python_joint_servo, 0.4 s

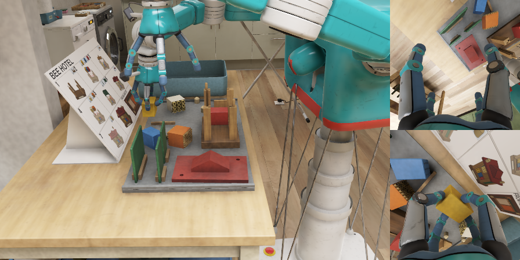R joints 98 21 -88 53 -84 82 -33, 586 -70 105, 9 -8 -99, -11 -99 7, 52, tips 0 -33 123, 23 0 123, 0 33 123, -23 0 123. L joints 105 54 -75 75 -73 103 -45, 529 235 298, 0 0 -100, 0 -100 0, 126, tips 0 73 123, 73 0 123, 0 -73 123, -73 0 123. Torso joints 389. Base. Camera 514 966 515, -6 -89 -45, -100 9 -4
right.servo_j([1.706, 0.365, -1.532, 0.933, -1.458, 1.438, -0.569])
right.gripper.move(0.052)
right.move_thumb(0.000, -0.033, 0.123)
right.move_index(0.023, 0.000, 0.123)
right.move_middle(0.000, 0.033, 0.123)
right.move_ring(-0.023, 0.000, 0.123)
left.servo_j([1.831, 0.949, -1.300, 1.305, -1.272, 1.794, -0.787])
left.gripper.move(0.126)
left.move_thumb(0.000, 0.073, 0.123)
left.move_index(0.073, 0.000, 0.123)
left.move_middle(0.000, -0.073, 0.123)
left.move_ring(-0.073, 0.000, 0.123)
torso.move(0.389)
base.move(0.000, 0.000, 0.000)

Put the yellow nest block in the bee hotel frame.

right.servo_j([1.791, 0.403, -1.515, 1.043, -1.400, 1.518, -0.285])
right.gripper.move(0.038)
right.move_thumb(0.000, -0.016, 0.117)
right.move_index(0.001, 0.000, 0.112)
right.move_middle(0.000, 0.009, 0.114)
right.move_ring(-0.001, 0.000, 0.111)
left.servo_j([1.828, 0.950, -1.301, 1.308, -1.272, 1.792, -0.787])
torso.move(0.390)
